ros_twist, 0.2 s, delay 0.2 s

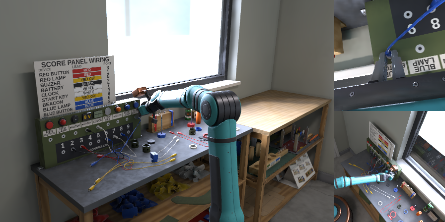R 866 -121 1000, 81 12 -58, -15 99 0, 11. Camera -524 739 1508, 76 -58 -28, -61 -80 1

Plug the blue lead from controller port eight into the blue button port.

twist: {linear: {x: -0.006, y: -0.004, z: 0.000}, angular: {x: 0.00, y: 0.02, z: 0.01}}
gripper: {position: 0.025}
